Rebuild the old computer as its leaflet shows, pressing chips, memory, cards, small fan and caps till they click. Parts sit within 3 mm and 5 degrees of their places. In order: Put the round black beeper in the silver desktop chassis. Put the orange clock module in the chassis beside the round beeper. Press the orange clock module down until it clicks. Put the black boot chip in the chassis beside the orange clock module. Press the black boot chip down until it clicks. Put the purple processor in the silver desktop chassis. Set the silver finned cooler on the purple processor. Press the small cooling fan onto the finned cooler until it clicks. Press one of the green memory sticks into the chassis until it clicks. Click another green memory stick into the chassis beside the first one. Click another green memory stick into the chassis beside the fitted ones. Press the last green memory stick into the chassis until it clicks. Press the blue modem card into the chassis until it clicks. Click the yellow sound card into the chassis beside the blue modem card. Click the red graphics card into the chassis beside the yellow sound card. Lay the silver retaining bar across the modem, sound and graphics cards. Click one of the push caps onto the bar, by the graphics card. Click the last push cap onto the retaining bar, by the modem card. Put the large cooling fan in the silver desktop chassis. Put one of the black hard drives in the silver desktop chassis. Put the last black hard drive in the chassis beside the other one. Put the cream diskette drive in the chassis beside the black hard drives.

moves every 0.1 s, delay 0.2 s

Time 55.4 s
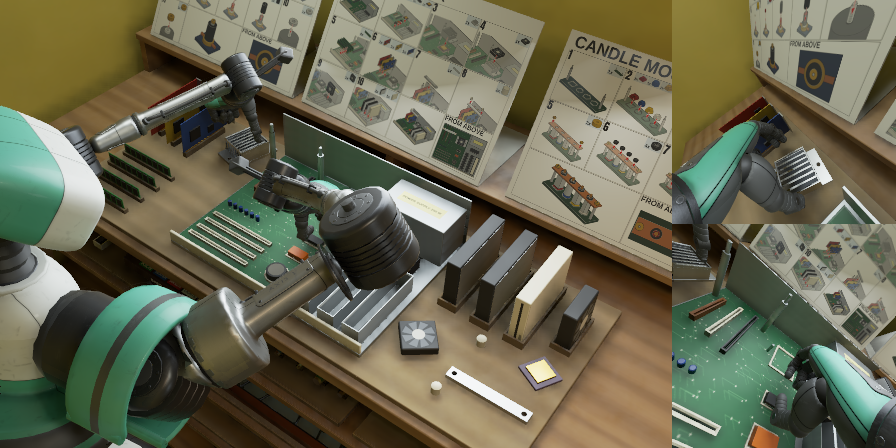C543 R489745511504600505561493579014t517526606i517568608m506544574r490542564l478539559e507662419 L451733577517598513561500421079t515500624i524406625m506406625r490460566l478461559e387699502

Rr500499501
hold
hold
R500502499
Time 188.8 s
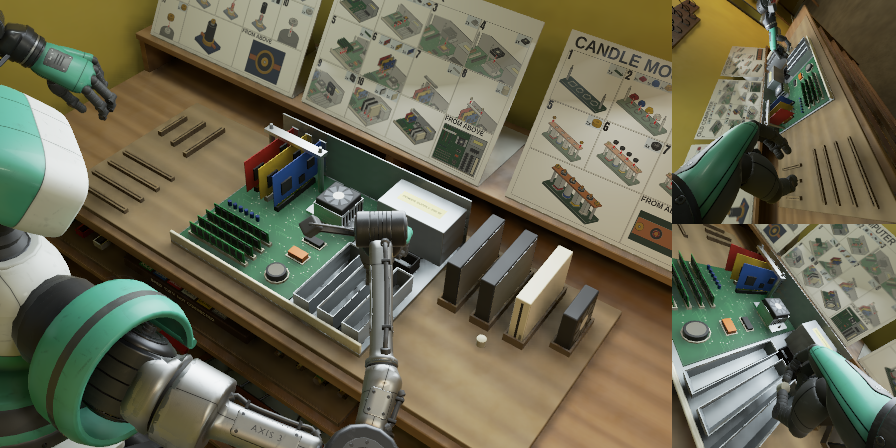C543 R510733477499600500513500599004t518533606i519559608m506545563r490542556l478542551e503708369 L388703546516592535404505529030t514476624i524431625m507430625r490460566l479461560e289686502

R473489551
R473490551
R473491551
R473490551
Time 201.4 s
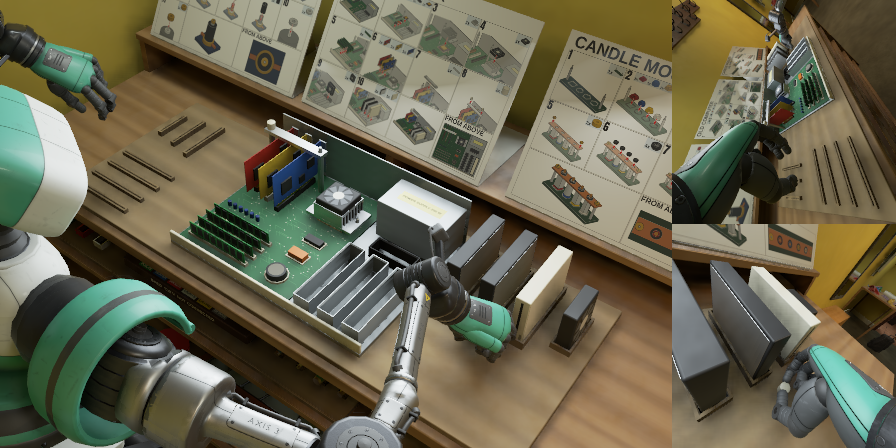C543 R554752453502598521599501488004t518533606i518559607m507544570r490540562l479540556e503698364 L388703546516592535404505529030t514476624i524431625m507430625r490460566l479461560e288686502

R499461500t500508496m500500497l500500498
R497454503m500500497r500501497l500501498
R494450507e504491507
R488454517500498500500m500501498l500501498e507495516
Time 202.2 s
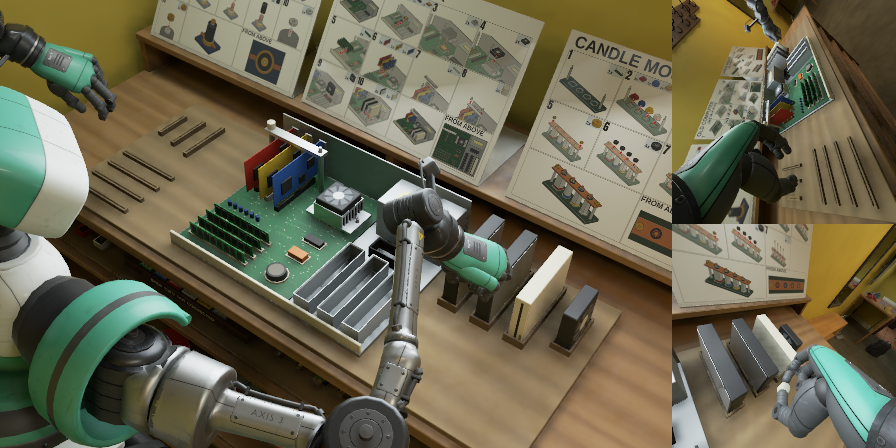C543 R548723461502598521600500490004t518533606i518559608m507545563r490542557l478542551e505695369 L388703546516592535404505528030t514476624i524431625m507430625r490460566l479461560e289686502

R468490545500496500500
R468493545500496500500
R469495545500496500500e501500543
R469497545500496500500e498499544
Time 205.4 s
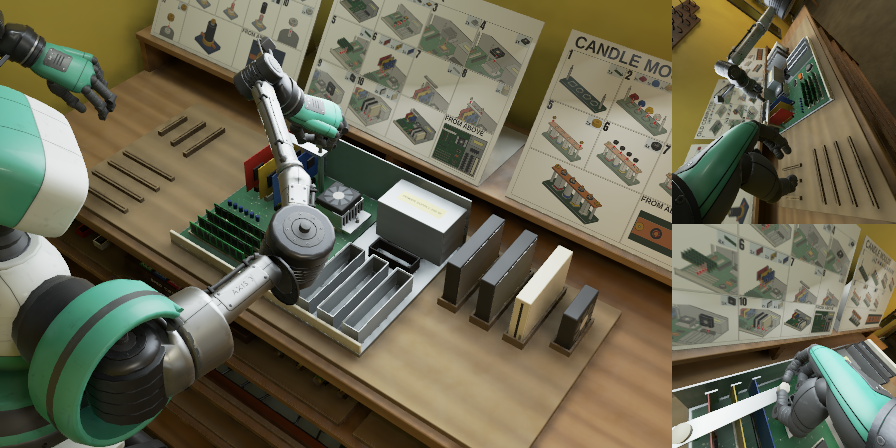C543 R489722543497598522599500514004t518533606i518559608m507545563r490543556l478542551e483694448 L388703546516592535404505529030t514476624i524431625m507430625r490460566l479461560e289686502

R500506499
R500506499500500501500
R500506500
R500504500
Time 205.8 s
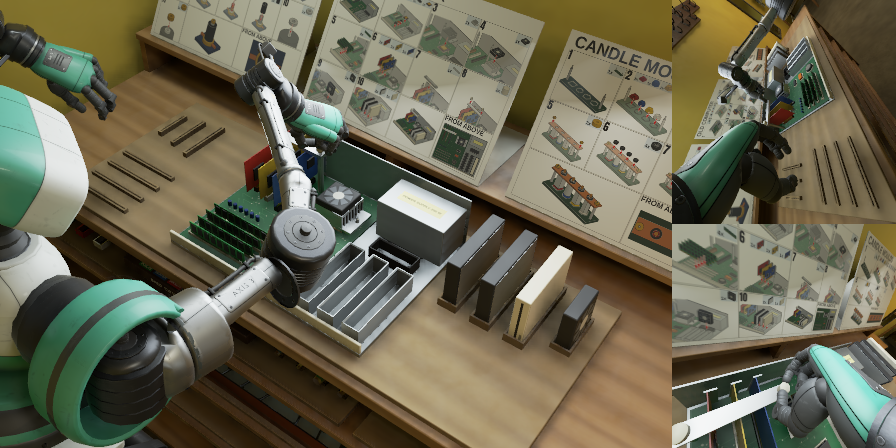C543 R489724543497598522599500514004t518533606i518559608m507545563r490543556l478542551e483695447 L388703546516592535404505529030t514476624i524431625m507430625r490460566l479461560e289686502

hold
hold
hold
R500505500
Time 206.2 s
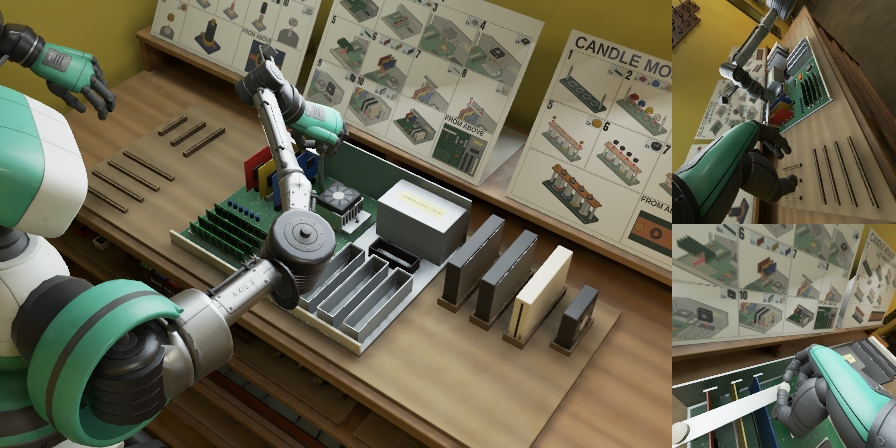C543 R489725543496597522599501514004t518533606i518559608m507545563r490543556l478542551e483696447 L387703546516592535404505529030t514476624i524431625m507430625r490460566l479461560e289686502

R500507500
R500510500
R500511500
R500513500
R500514500
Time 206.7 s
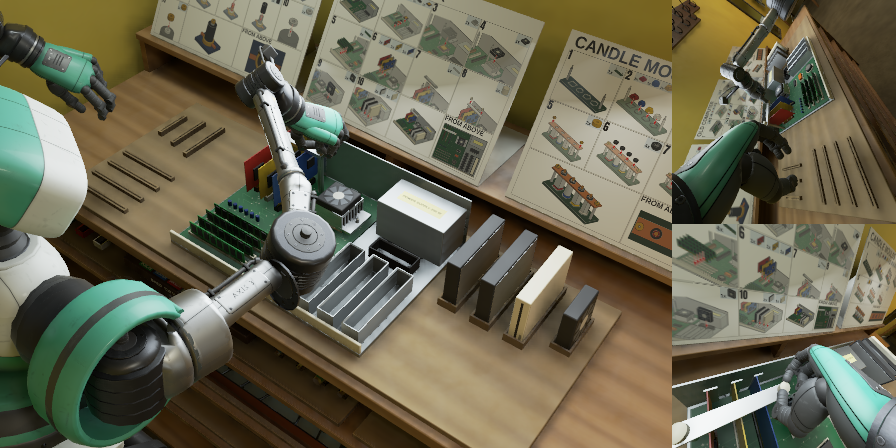C543 R489726543496597523599501514004t518533606i519559607m507545563r490543556l478542551e483696447 L387703546516592535404506529030t514476624i524431625m507430625r490460566l479461560e289686502

R500516500t499507497
R500517500t500508497i502490497
R500516500
R500516501
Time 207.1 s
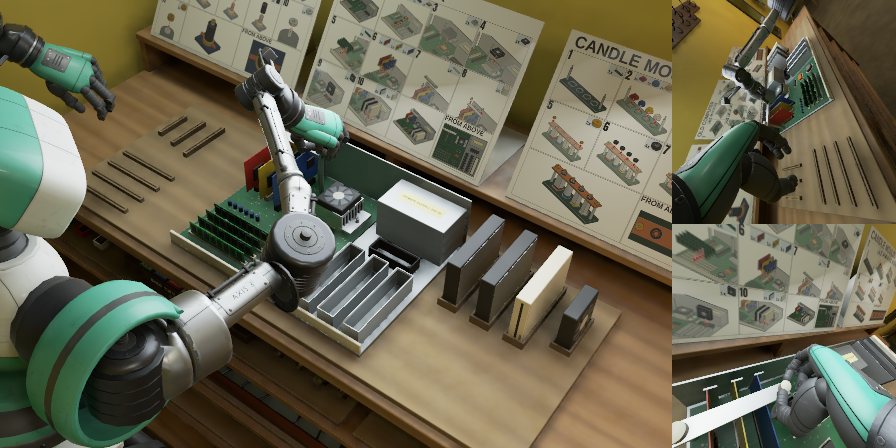C543 R489727543496597523599501514004t519533605i519559607m507545563r490543556l478542551e483697447 L387703546516592535404506529030t514476624i524431625m507430625r490460566l479461560e289686502

hold
hold
R500514501
R500502501t500504499i500495499
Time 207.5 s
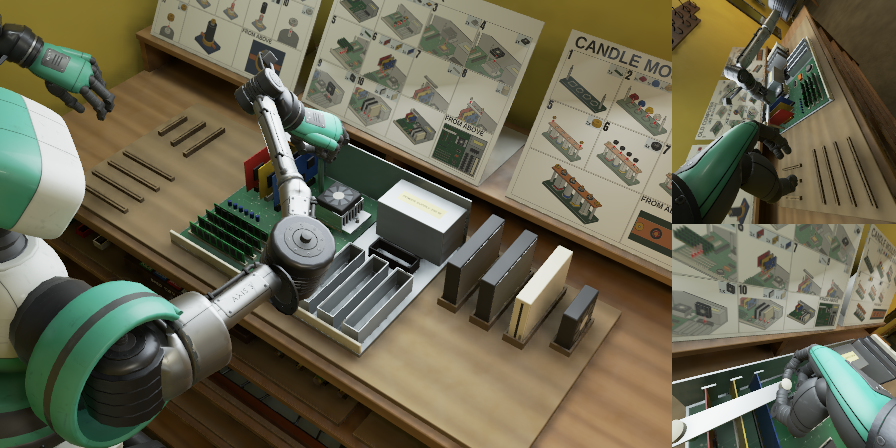C543 R489728543496597523599500513004t520533605i520559607m507545563r490543556l478542551e483698447 L387702546516592535404506529030t514476624i524431625m507430625r490460566l479461560e289686502

R500491501499500500500t500499500i500499500e500491501
R500489501i500501500
R500490500t500498500i500502499
Rt500498500i500503500
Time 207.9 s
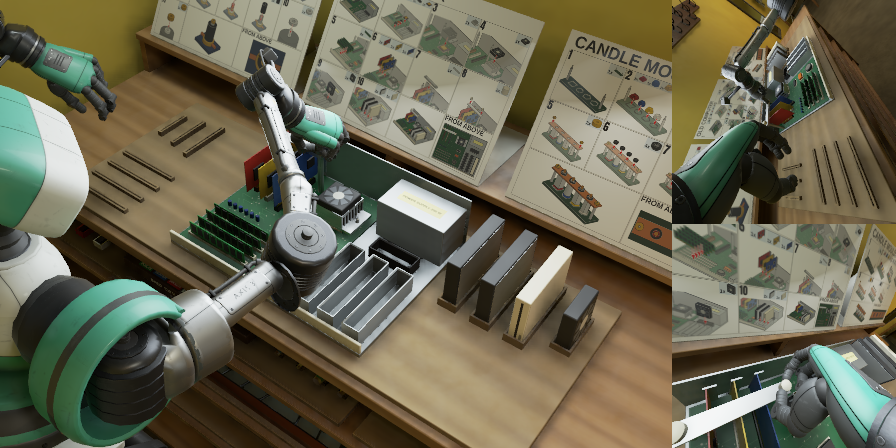C543 R489727543496597522599501513005t519532606i520559607m507545563r490543556l478542551e483697447 L388703546516592535404505528030t514476624i524431625m507430625r490460566l479461560e289686502

R500496499t500497500i500504500
R500490500t499498500i499504501m500499505r500498503l500499501
R500481499500499500500t499498500m500498507r500498506l500498505
R504474495499495500500i498502500m500498508r500498506l500499504
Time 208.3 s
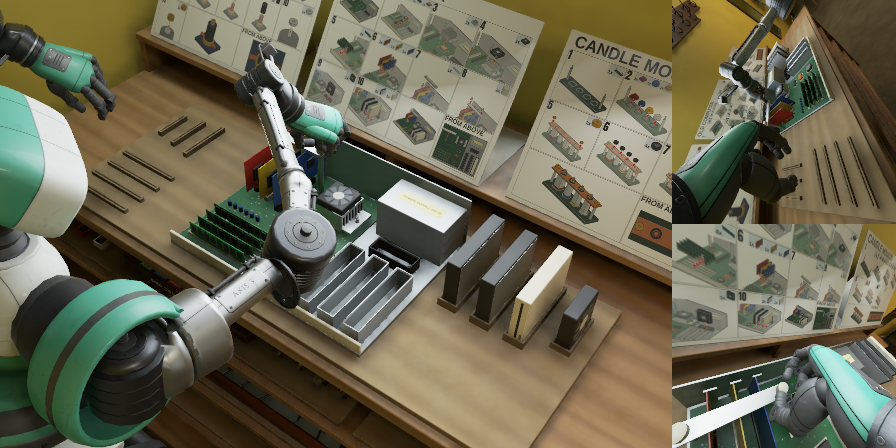C543 R489724543496597522599501513010t519529606i520563607m507545563r490543556l478542551e483695447 L387703546516592535404505529030t514476624i524431625m507430625r490460566l479461560e289686502

R509473489497490499500t499499500m500500506r500500503l500499503
R514477483496485498500i499501500m500501504r500500502l501498503
R517484480496483497500r500500502l501499503
R519488480496481497500m499500502
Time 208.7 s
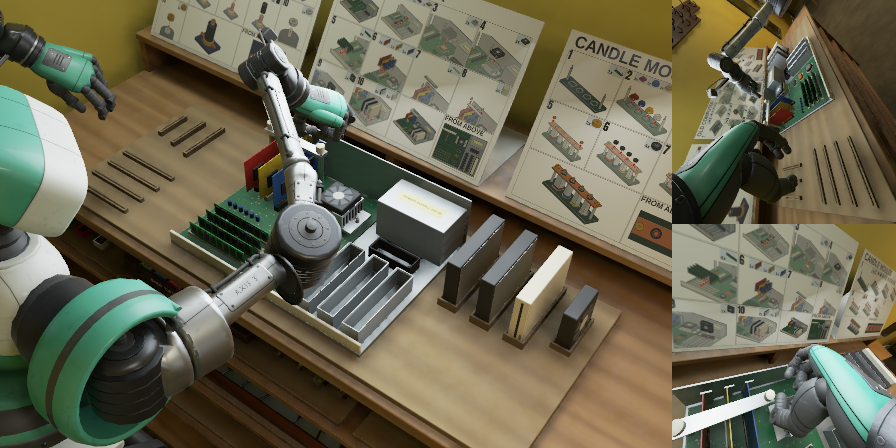C543 R491714541495598520597500522011t518528606i518566607m507543572r490540562l478540555e485691445 L387703546516592535404506529030t514476624i524431625m507430625r490460566l479461560e289686502

R518490480496481497500r500500502l500500502
R518492480496481497500m500500501r500500502e520498473
R518493479497481497500r500500502l500500501e519498472
R518493479497481496500
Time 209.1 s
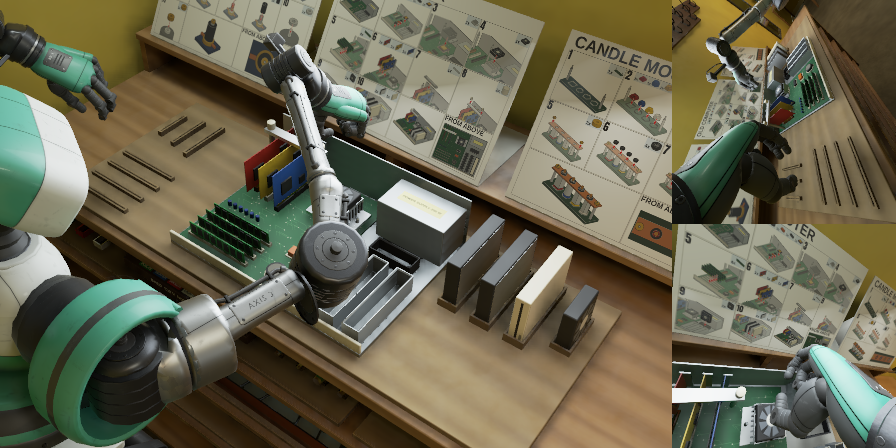C543 R498709532496599513588498547012t518528606i518566607m506543574r490540565l479538559e494691436 L388703546516592535404506529030t514476624i524431625m507430625r490460566l479461560e289686502

R518494479497481496500
R518495480497481496500
R518495480497481496500
R517495479498481496500
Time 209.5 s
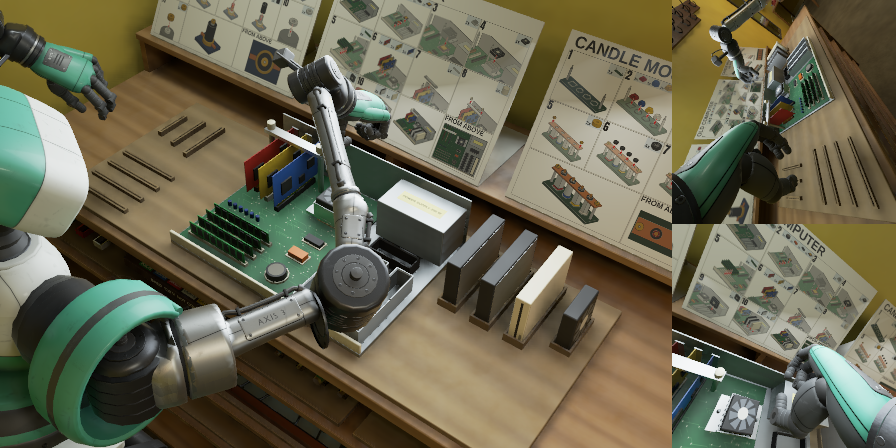C543 R506707524498600508573495569012t518528606i518566607m506543575r490540566l478539559e501690425 L388703546516592535404506529030t514476624i524431625m507430625r490460566l479461560e289686502

R517496479498481496500
R517496479499481495500
R518496479499481495500
R518497478499481495500
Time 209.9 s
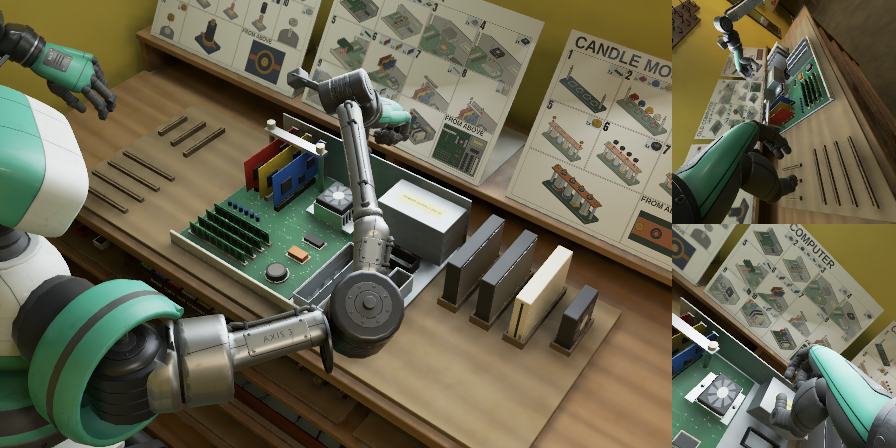C543 R513705516503600506551494586012t518528606i518566607m506543575r490540566l478539559e505692415 L388703546516592535404506529030t514476624i524431625m507430625r490460566l479461560e289686502

R518498478499481496500
R517498479500481496500
R517498479500481495500e503500477
R518498479501481495500
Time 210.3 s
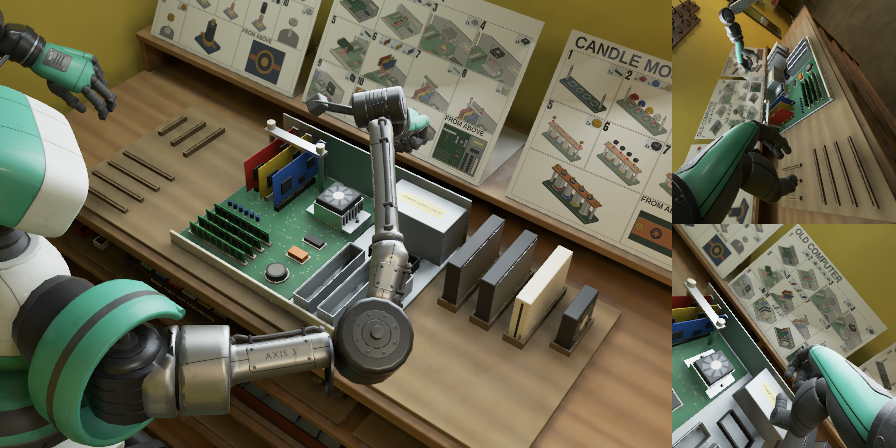C543 R521704507508599507526491596012t518528606i518566607m506543575r490540566l478539559e508693405 L388703546516592535404506529030t514476624i524431625m507430625r490460566l479461560e289686502

R518498478501481495500
R518500478501481496500
R517500478502481496500
R517500478502480496500
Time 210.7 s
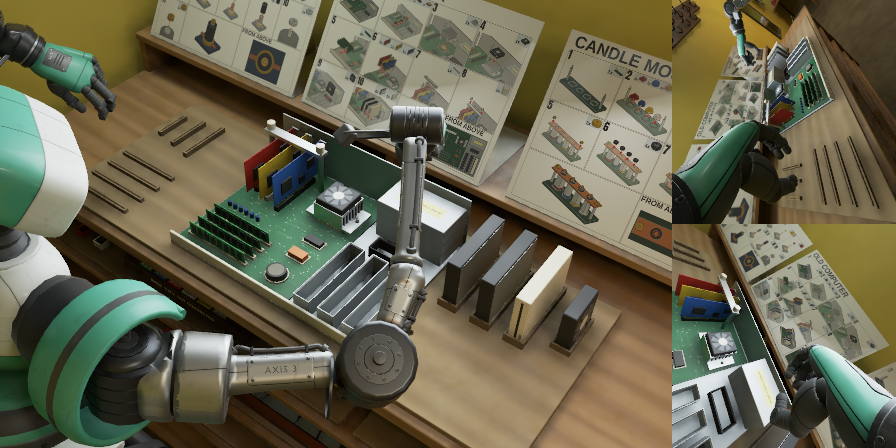C543 R527703500512599510503489599012t518528606i518566607m506543575r490540566l478539559e509693397 L388703546516592535404506529030t514476624i524431625m507430625r490460566l479461560e289686502

R518500478502480495500
R518501478502481496500
R518502478502481496500
R518503478503481496500
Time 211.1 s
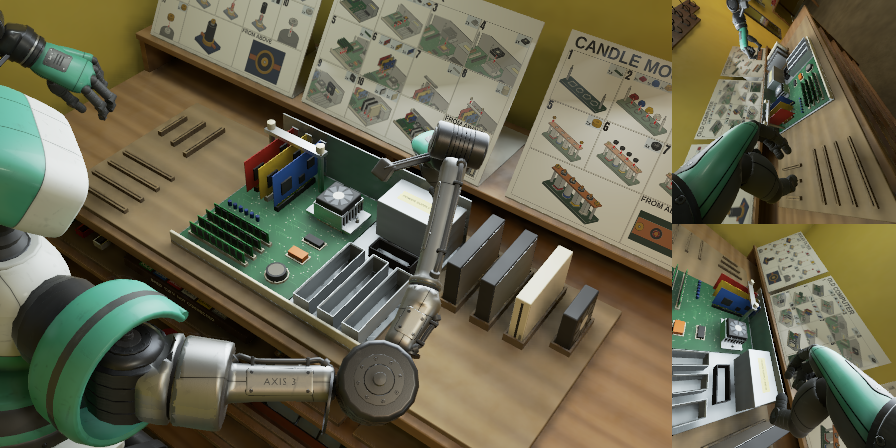C543 R535703490515597518472487595012t518528606i518566607m506543575r490540566l478539559e509695391 L388703546516592535404505529030t514476624i524431625m507430625r490460566l479461560e289686502

R518504478503481497500
R518505478503481497500
R518506478503480497500
R518509478504480497500
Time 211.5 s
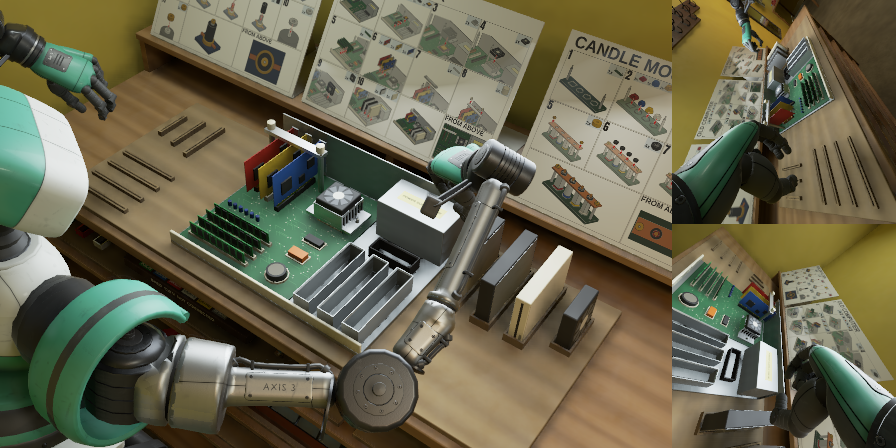C543 R542704483515596525451485586012t518528606i518566607m506543575r490540566l478539559e509696389 L388703546516592535404505529030t514476624i524431625m507430625r490460566l479461560e289686502

R517511479504481498500
R514512483503485498500
R511510488502489499500
R506507494501494499500
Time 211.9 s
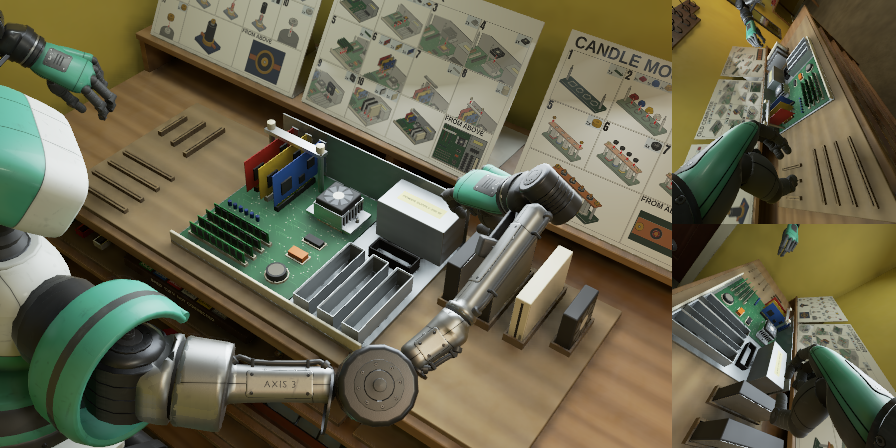C543 R550708474509593535427482566012t518528606i518566607m506543575r490540566l478539559e509696391 L388703546516592535404505529030t514476624i524431625m507430625r490460566l479461560e289686502

hold
hold
hold
B501496500
B503485500
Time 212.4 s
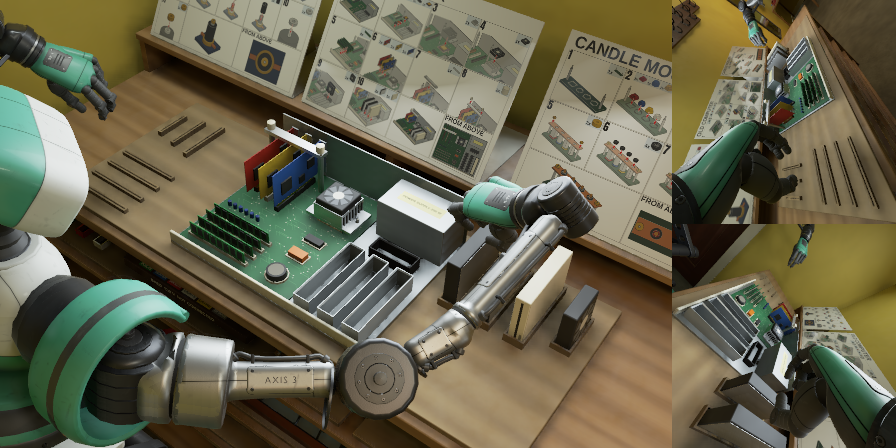C543 R552710472508592537422482560012t518528606i518566607m506543575r490540566l478539559e509696394 L388703546516592535404505529030t514476624i524431625m507430625r490460566l479461560e289686502

R501500499 B506470500
B509455500
B511446500
B511442501
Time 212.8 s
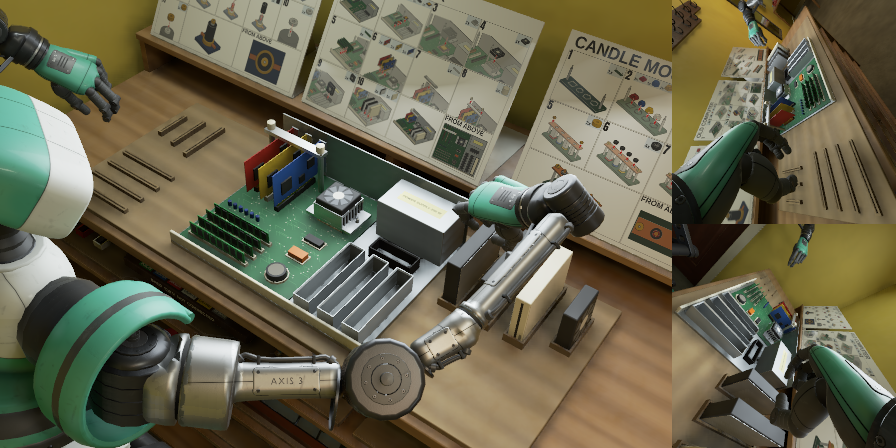C543 R555709470509593537422483561012t518528606i518566607m506543575r490540566l478539559e514696391 L391703545516592535404506529030t514476624i524431625m507430625r490460566l479461560e294686499

B511445501
B509453501
B507467500
B503482500
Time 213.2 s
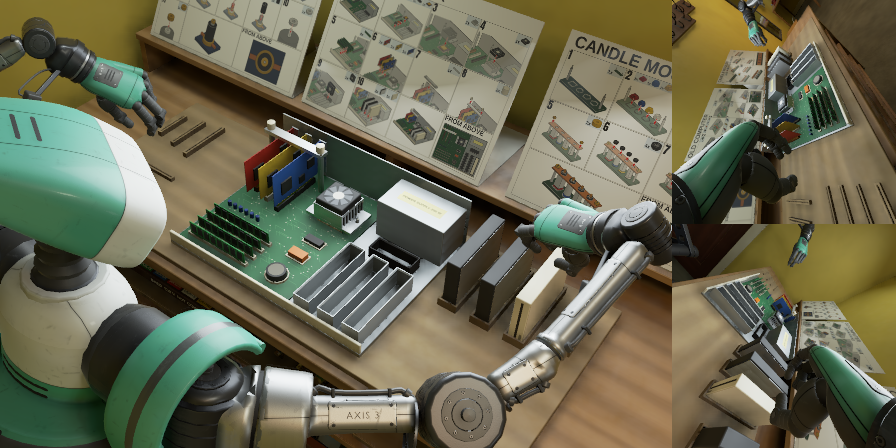C543 R578711459507593537422482560012t518528606i518566607m506543575r490540566l478539559e534696381 L414703533515592535404505528030t514476624i524431625m507430625r490460566l479461560e314686489

hold
hold
hold
hold
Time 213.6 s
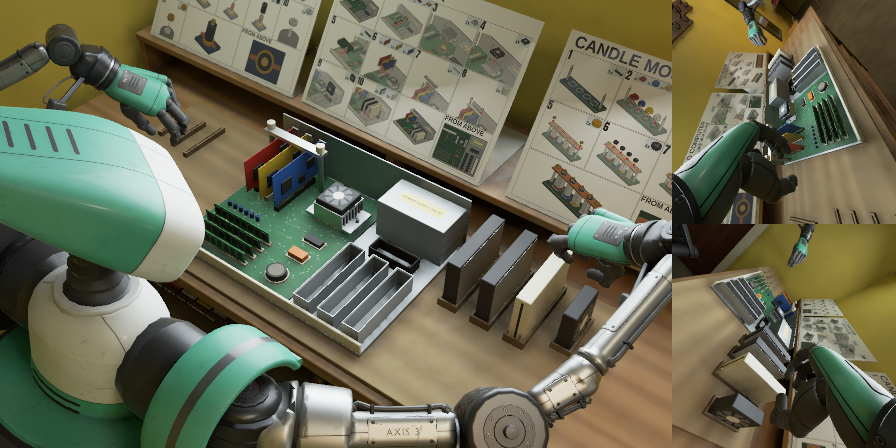C543 R586711455507593537422482560012t518528606i518566607m506543575r490540566l478539559e542696377 L422703529515592535404505528030t514476624i524431625m507430625r490460566l479461560e322686485

hold
Rt500500501i500500501
Rt500495507i499507509m499500507
Rt501483516i501521517m498508528
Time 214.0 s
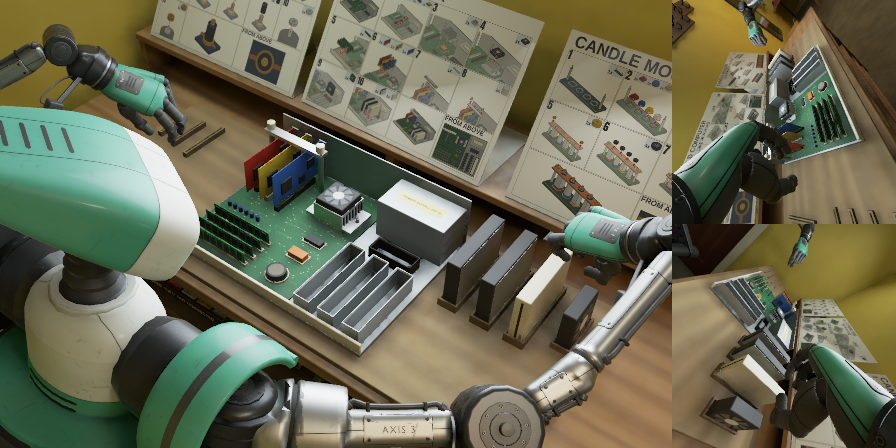C543 R586710455508593537422482560012t518528606i518566607m506543575r490540566l478539559e542696377 L421703529516592535404505528030t514476624i524431625m507430625r490460566l479461560e322686485

Rt499469517i503533515m499535546
Rt499469510i504531506m500557540
Rt498477501i506517500m501547522
Rt498489498i504506499m502528503
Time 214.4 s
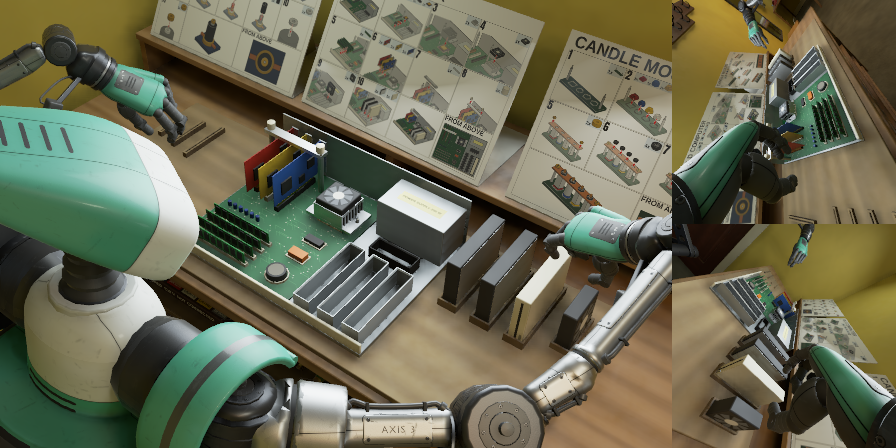C543 R585710455508593537422482560044t518511622i518588625m505552605r490540566l478539559e542696377 L421703530516592535404506528030t514476624i524431625m507430625r490460566l479461560e322686485

Rm501513500
hold
Rm500504500
hold
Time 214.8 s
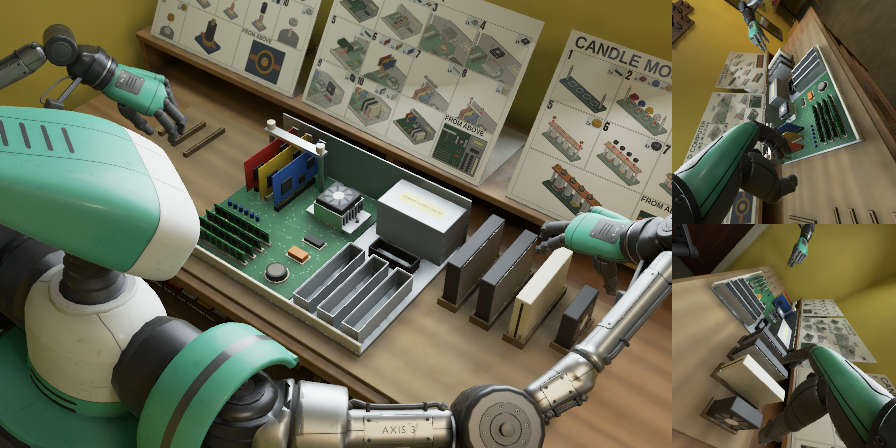C543 R585710455508593537422482560096t516488623i524605624m506602625r490540566l478539559e542696377 L421703530516592535404505528030t514476624i524431625m507430625r490460566l479461560e322686485

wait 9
R501501500t500509501i500493501m500496500
R503504501t500514501i500487501m500490500
R505508501t500515501i500486501m500488500
R505510501t500513500i500488500m500488500
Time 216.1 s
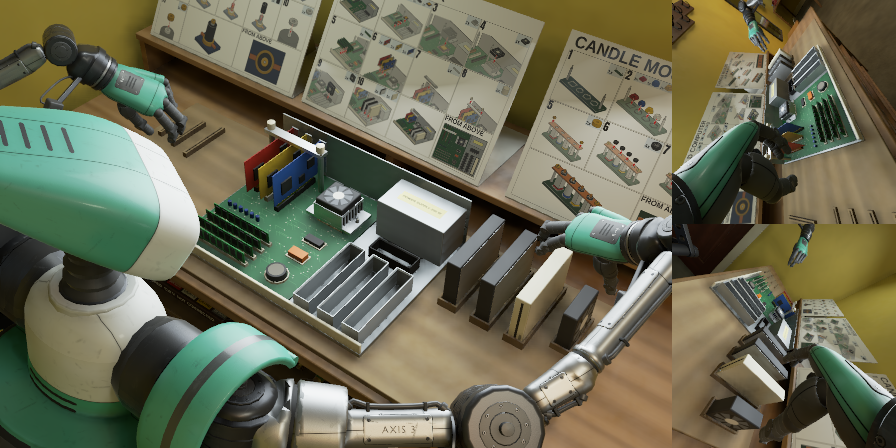C543 R586711455508593537422482560095t515493624i524601625m506604625r490540566l478539559e542696377 L421703529516592535404505528030t514476624i524431625m507430625r490460566l479461560e322686485

R506512501t500513500i500488500m500488500
R506513502t500514500i500489500m500488500
R507514501t500507500i500489500m500488500
R506514501t500504500i500495500m500488500
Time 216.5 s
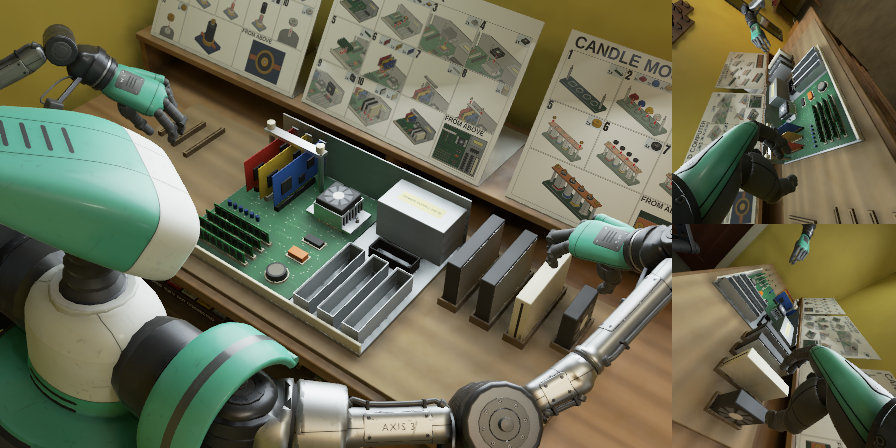C543 R588715456508593537422482560060t515511624i524584626m506588625r490540566l478539559e542697379 L421703529516592535404505528030t514476624i524431625m507430625r490460566l479461560e322686485

R506514501t500502500i500495500m500495500
R506514502t500503500i500497500m500496500
R506512501t500503500
R505509501t500503500i500498500m500497500
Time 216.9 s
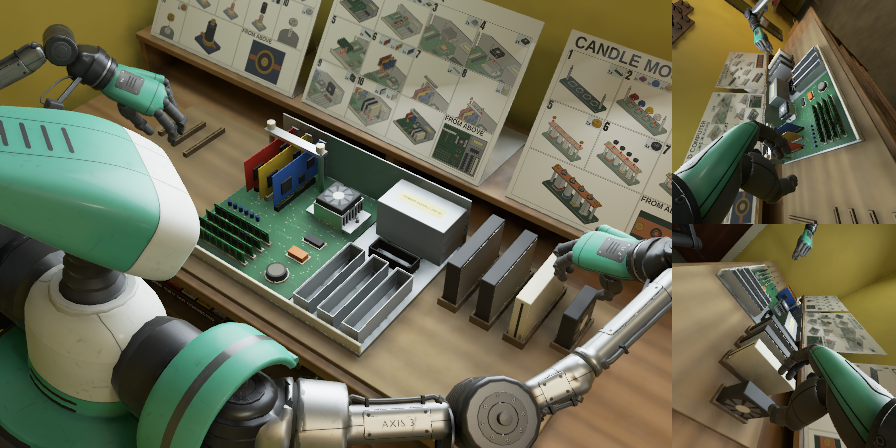C543 R590721456508593537422482560044t515517624i524576626m506576625r490540566l478539559e542698381 L421703529516592535404505528030t514476624i524431625m507430625r490460566l479461560e322686485

R504506500t500501500i500499500m500499500
R503504500
hold
hold
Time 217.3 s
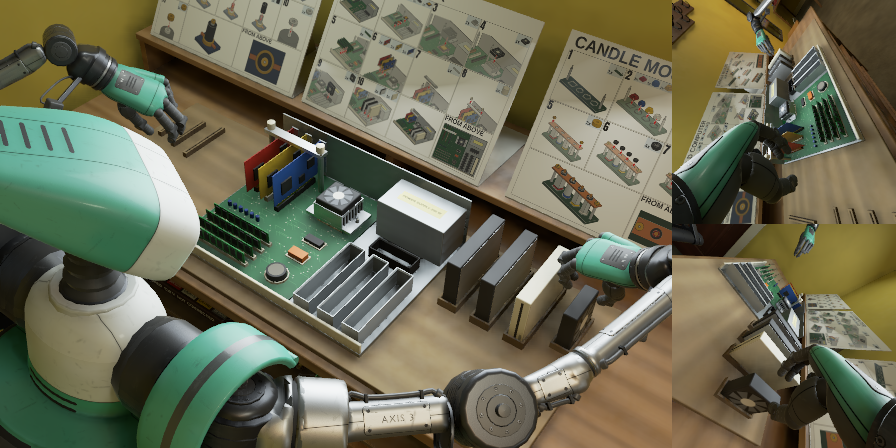C543 R593725456508593537422482560039t515520624i523573626m506574625r490540566l478539559e542698384 L421703530516592535404505528030t514476624i524431625m507430625r490460566l479461560e322686485

hold
R500500500
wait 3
R499510500
R498519501
R499522500
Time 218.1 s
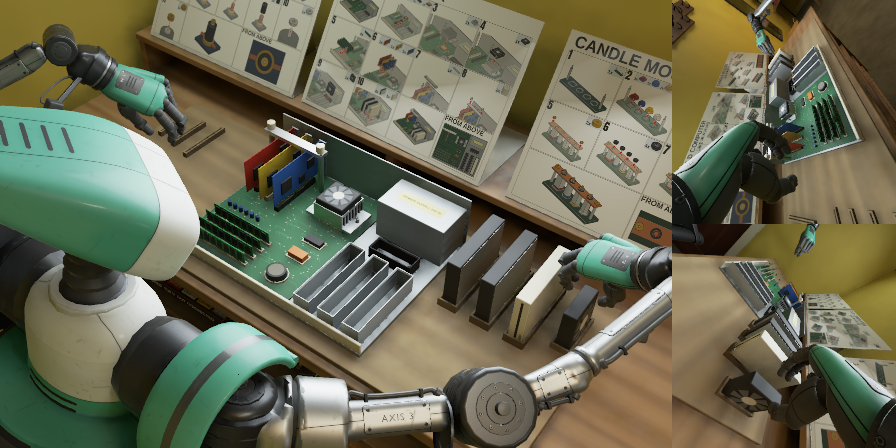C543 R593725457508593537422483561039t515519624i523573626m506574625r490540566l478539559e542698385 L421703530516592535404505528030t514476624i524431625m507430625r490460566l479461560e322686485

R500516500
R500509500
R500504500
R500501500
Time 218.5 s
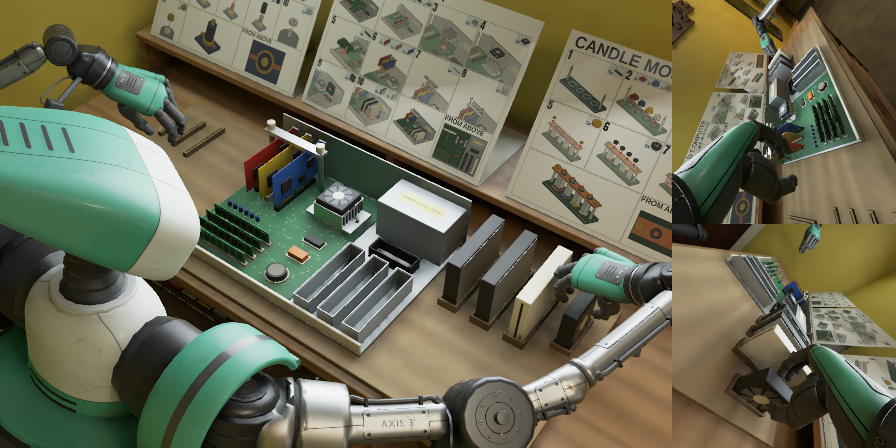C543 R592733457508593537422482561039t515519624i523573626m506574625r490540566l478539559e541701384 L421703530516592535404505528030t514476624i524431625m507430625r490460566l479461560e322686485

hold
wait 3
Rt500505500i500494500m500494500
Rt500511500i500488500m500489500
Rt500512500i500492500m500489500
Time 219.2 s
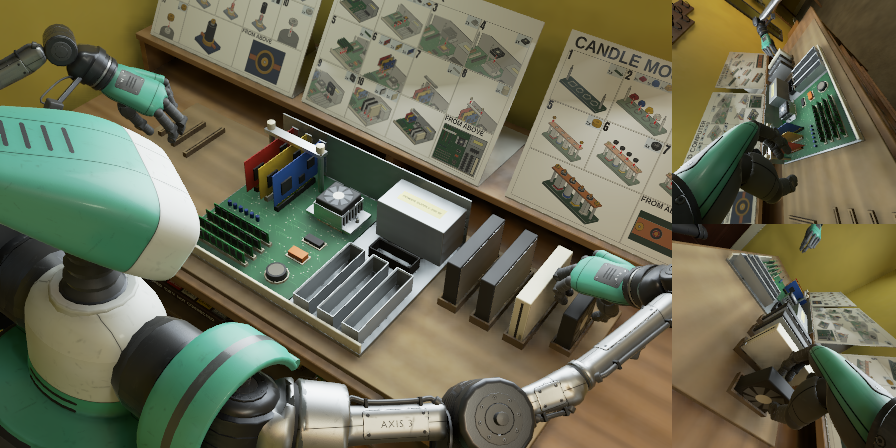C543 R592734457508593537422483561039t515519624i523573626m506574625r490540566l478539559e541702384 L421703530516592535404505528030t514476624i524431625m507430625r490460566l479461560e322686485

Rt500506499i500497499m500497499r500500499
Rt501512496i499495498m500495497r500500497l501501498
Rt501519494i499490497m500491496
R500494500t501520494m500490496r500500497l501501497
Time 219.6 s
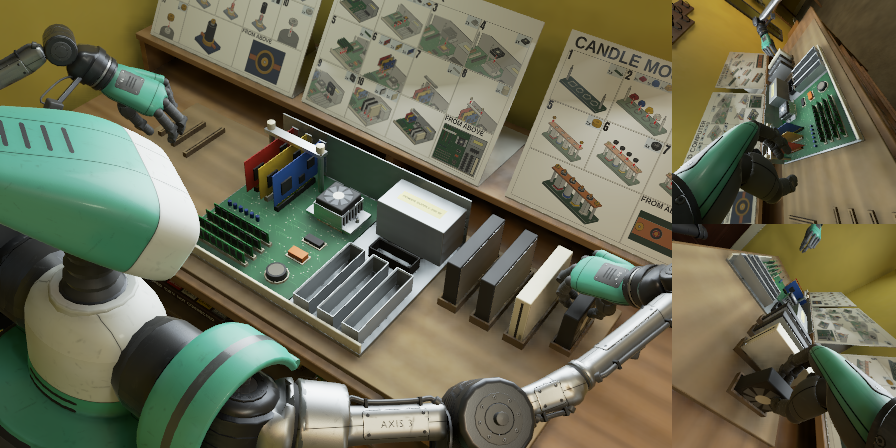C543 R592734457508593537422483561023t515527625i524565626m506565626r490540566l478539559e541702384 L421703529516592535404505528030t514476624i524431625m507430625r490460566l479461560e322686485

R500484500i499489497r500500497
R499470500t502520494m499490497l500500498
R499458499r500500497l500500498
R497449501500501500500m499490496l500500498
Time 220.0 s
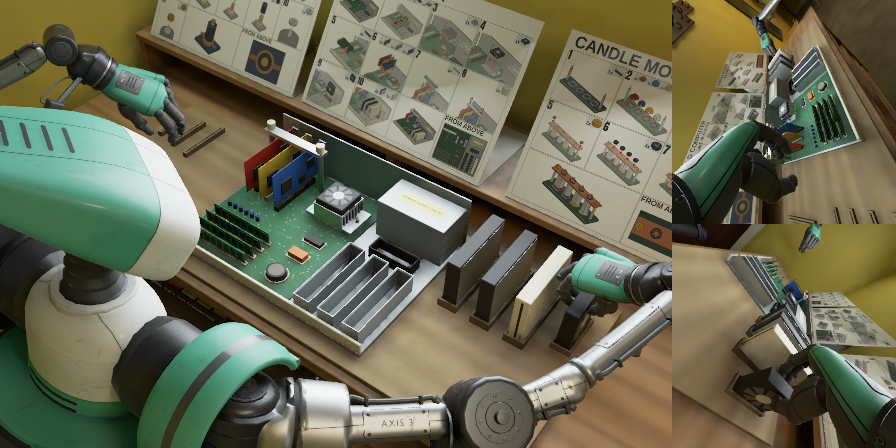C543 R593731457508593537422483561020t515529624i524564625m507565625r490540562l479540556e541701384 L421703530516592535404505528030t514476624i524431625m507430625r490460566l479461560e322686485

R493445503500503500500e502478499
R486450507500508500500r500501497l500501498
R477461512501515500500
R470474515502519500500
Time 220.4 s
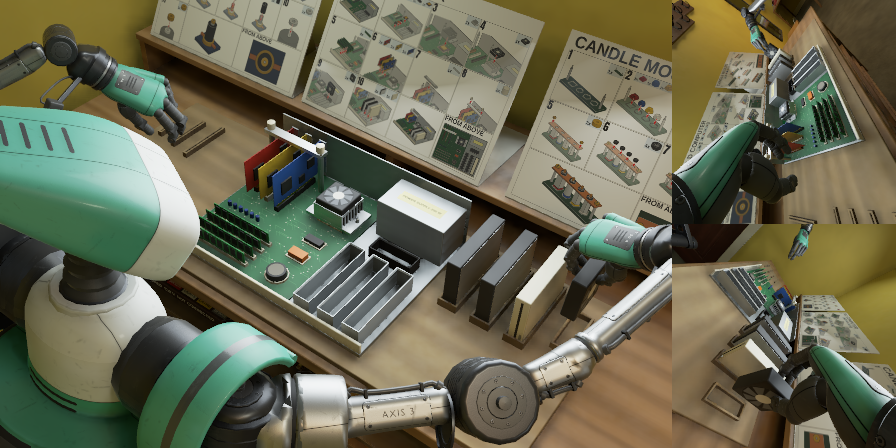C543 R591713457509593537423482562020t516529624i524563625m506564625r490540559l479540554e542693385 L421703530516592535404505528030t514476624i524431625m507430625r490460566l479461560e322686485

R466483517503521501500r500501499l500501499
R466489518503521501500
R465493519503520500500
R466496518502520500500t501521493m500491497r499501499l500500499
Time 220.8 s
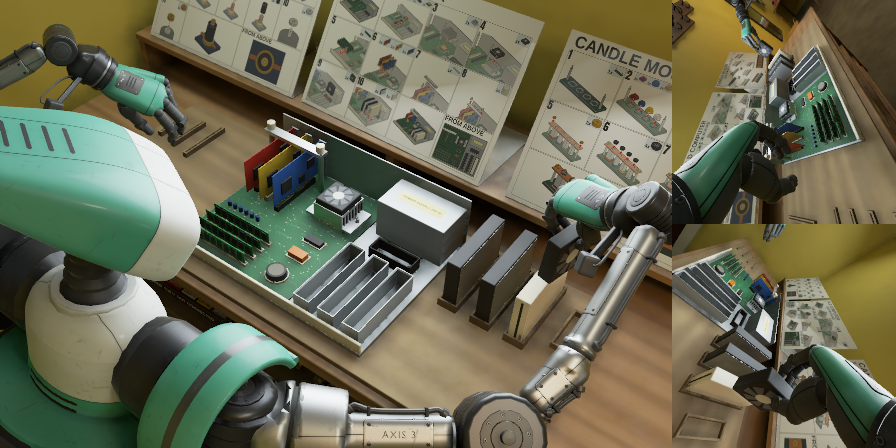C543 R581700463517592535440482578020t516529624i524563625m506564625r490541557l478541552e542696373 L421703529516592535404505528030t514476624i524431625m507430625r490460566l479461560e322686485

R466498518502520500500
R466500518503521500500e499496491
R466501519503521500500e499497495
R466502519503520500500e501497504
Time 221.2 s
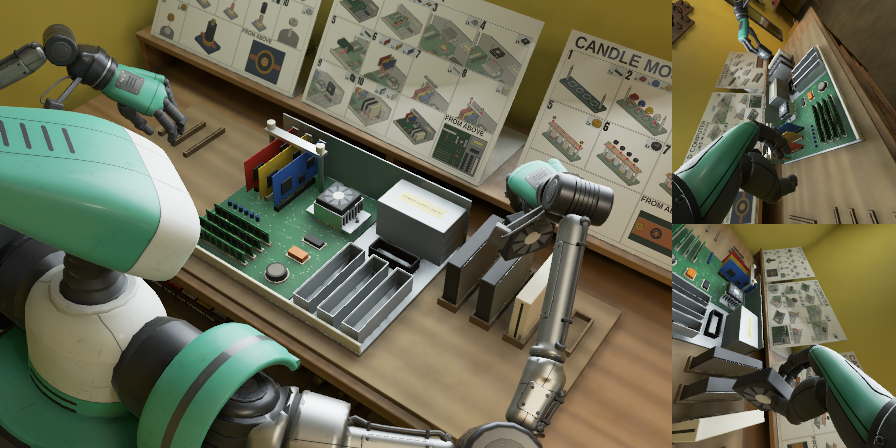C543 R567699470527591531464480591020t516529624i524563625m506564625r490542556l478542551e542697365 L421703530516592535404505528030t514476624i524431625m507430625r490460566l479461560e322686485

R466504519502520499500
R467506518502520499500
R467505519502521499500
R467507519502521499500
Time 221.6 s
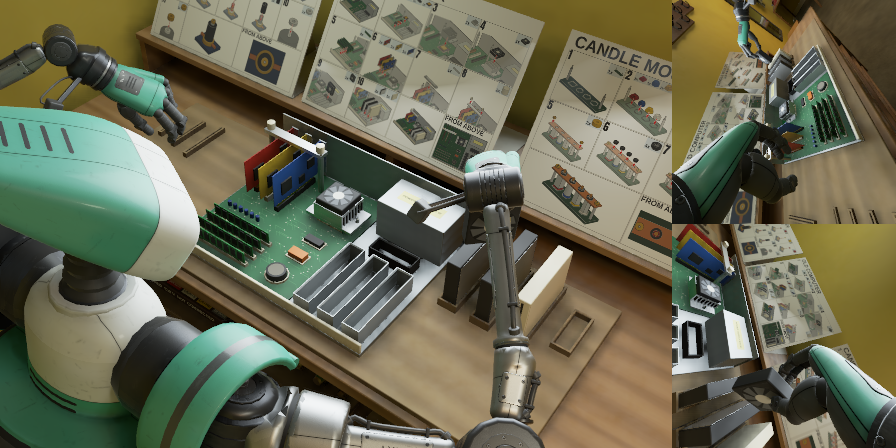C543 R554700477535590525491477597020t515529624i524563625m506564625r490543556l478541551e542696366 L421703529515592535404505528030t514476624i524431625m507430625r490460566l479461560e322686485

R466510519502521499500
R466512519502521499500
R466514520502521499500
R466517520501520498500
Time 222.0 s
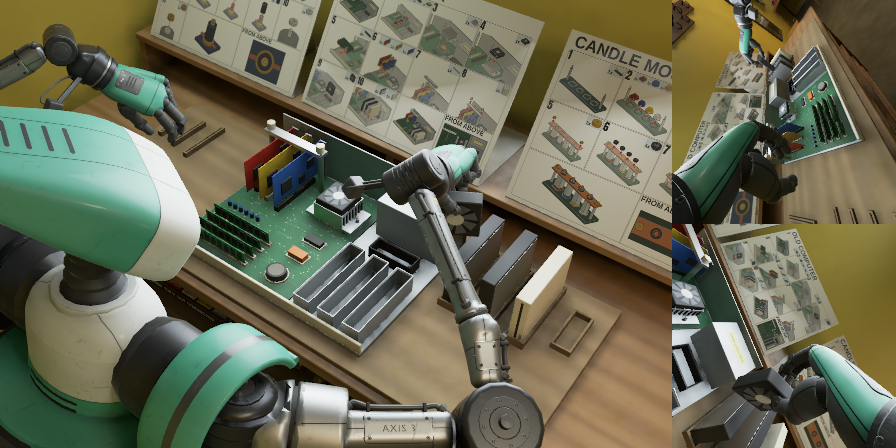C543 R541703484542589516518475595020t515529624i524563625m506564625r489543556l478541551e542698379 L421703529516592535404505528030t514476624i524431625m507430625r490460566l479461560e322686485

R467522519501520498500
R470526517501518498500
R475530514500515499500
R483528509500511499500e487508524
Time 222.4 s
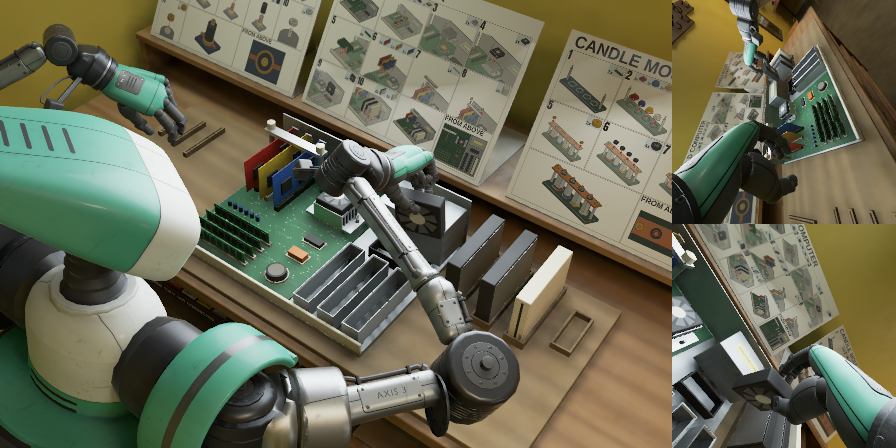C543 R527710492547588505543472586020t515529624i524563625m506564625r490543556l478541551e538700399 L421703530516592535404505528030t514476624i524431625m507430625r490460566l479461560e322686485

R491522505
R497513502500502499500
R499507500
R500502500500500500500
